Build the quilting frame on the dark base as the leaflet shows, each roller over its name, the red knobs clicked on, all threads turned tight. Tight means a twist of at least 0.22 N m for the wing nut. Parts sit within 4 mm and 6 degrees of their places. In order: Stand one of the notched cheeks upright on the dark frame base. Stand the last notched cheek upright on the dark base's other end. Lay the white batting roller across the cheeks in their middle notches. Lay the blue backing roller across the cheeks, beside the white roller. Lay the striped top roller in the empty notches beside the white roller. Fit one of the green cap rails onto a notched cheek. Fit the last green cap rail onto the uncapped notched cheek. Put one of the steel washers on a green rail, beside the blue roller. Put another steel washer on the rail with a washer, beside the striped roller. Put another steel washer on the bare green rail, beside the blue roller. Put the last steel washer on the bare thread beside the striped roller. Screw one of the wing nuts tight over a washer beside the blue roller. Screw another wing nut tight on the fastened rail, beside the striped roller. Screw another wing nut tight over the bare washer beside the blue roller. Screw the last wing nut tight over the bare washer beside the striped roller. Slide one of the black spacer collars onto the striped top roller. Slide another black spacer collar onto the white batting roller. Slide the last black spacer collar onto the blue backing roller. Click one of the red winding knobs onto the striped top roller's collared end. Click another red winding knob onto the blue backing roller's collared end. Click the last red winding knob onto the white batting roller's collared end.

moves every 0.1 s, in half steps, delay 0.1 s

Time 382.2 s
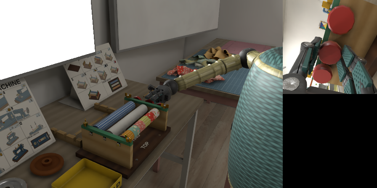C524 R519637527450500413500600500045e658598604

hold
R499500497
R497500494
R494498490
R494498490
R496500491
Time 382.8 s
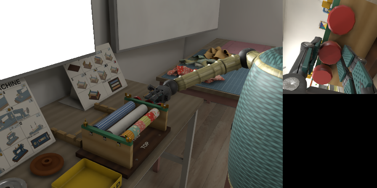C524 R519637525450500413500600500045e657598604

R496500491
R494498490
R493498489
R493500489
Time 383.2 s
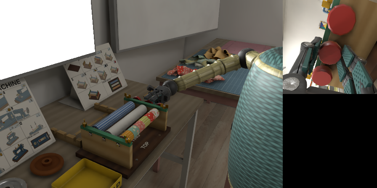C524 R518637524450500413500600500045e656599604

R492500486
R493500484
R499500497
hold
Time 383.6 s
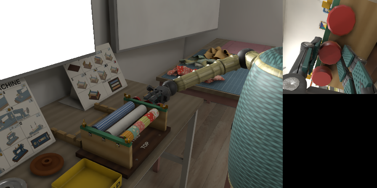C524 R518637524450500413500600499045e656599604

hold
hold
hold
hold
R501500498
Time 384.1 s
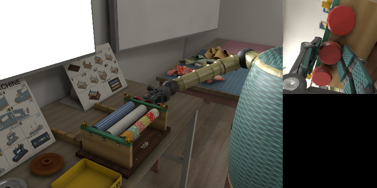C524 R518638524450500413500600500045e656599604

R502500501500500500513
R502498501
hold
hold
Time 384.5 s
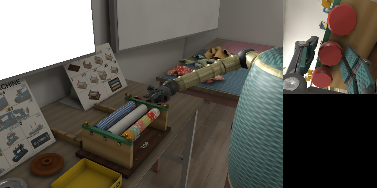C524 R518637524450500413500600499058e656598604

R501500503
R506500513
R514498524500500500508
R524494537
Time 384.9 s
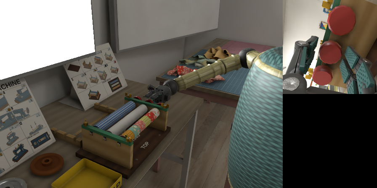C524 R520637527450499413500600499059e659598604

R529486549500500500528
R532462553
R531442550501500498527
R524438542
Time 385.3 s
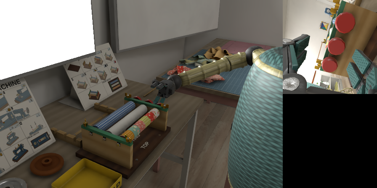C524 R526630539450500414501600500098e669593603

R519446534500500500515
R515460525
R510474515
R505486507
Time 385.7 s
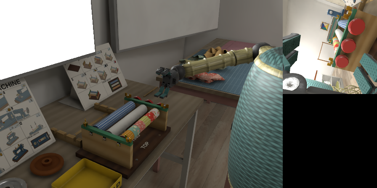C524 R530620545450500414501600500112e675589602

hold
hold
R498500499
R498496499
R499482497
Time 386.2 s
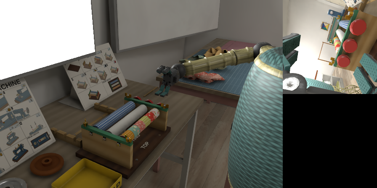C524 R530620545450500414501600499112e675589602

R498474496502500501494
R490494485e490504501
R482524471500500500460e479516504
R475558460e464524507
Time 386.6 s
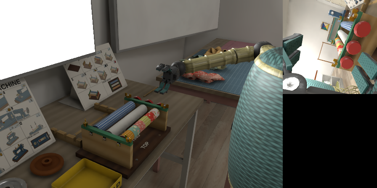C524 R529618543450500413500600500104e673589602

R472578456500500500464e452532507
R475576460
R479562465500500500500
R480542467
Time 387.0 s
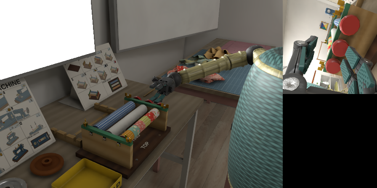C524 R523634534450500413500600500060e663596603

R480524467
R481510466
R480502463
R481498468
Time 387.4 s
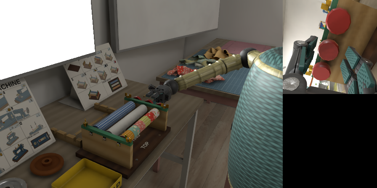C524 R519638528450500413500600500060e658598604

R486498473
R491498483
hold
R500500500
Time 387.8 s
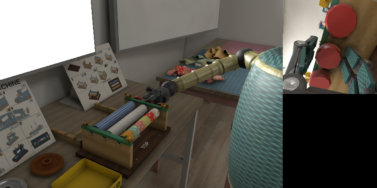C524 R516638522450500413500600500061e654599604

hold
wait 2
R499500497
R497500494
R494498490
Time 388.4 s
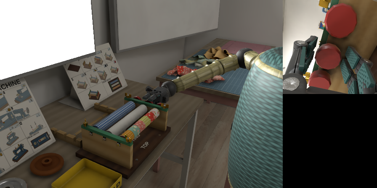C524 R516638522450500413500600500060e653599604

R494498490
R494500490
R493500489
R492500486
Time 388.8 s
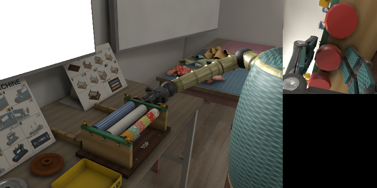C524 R515638520450500413500600500060e652599604

R498500499
hold
R499500497
hold
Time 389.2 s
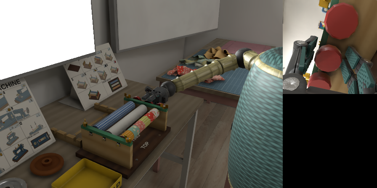C524 R515638521450501413500600500060e652598604

hold
hold
R500500500
R502500501
R503500502
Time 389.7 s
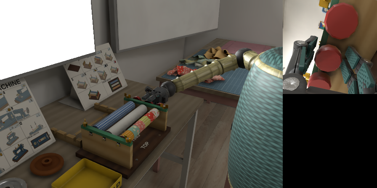C524 R515638521450500413500600500061e653598604

R502500501
R501500505
R504500509
R510500515
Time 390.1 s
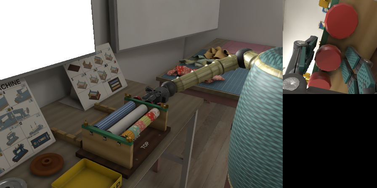C524 R516638522450500413500600500061e654598604

R515500525
R525500540
R529500549
R526500543
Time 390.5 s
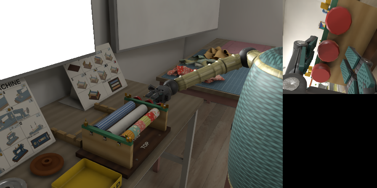C524 R521638531450500414500600500061e660597604

R520500530
R509500517
hold
hold
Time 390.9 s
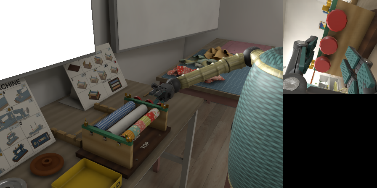C524 R524638535450500413500600500060e663596603

R499500497
R502500501
R507500511
R515498525500500500506
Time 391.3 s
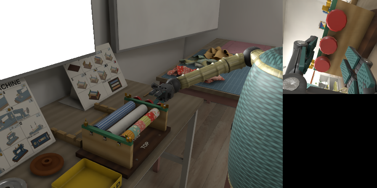C524 R524639536450500413500600500061e664596603

R525494540
R530486552500500500526
R532464556
R532442553500500500527e544486491
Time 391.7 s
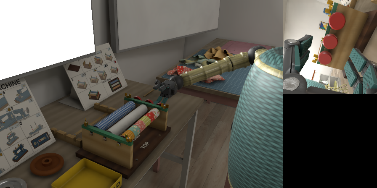C524 R531635547450500414500600500087e672593602

R528436544
R521446535500498500515
R514458524
R509474517
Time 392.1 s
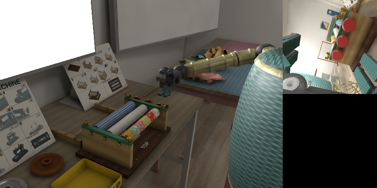C524 R536623556450500413500600500112e680590601

R504486509
R501496503
hold
hold
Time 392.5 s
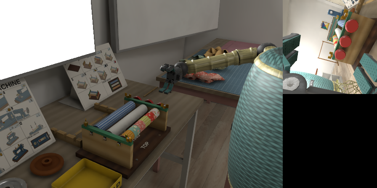C524 R536621557450500413500600500112e680589601

hold
hold
hold
hold
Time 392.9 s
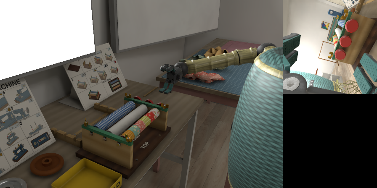C524 R536621557450500413500600500112e680589601

hold
hold
hold
hold
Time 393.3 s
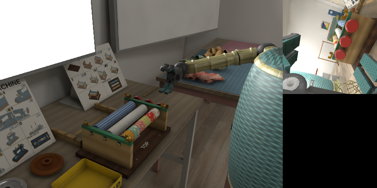C524 R536621557450500413500600500112e680589601

done
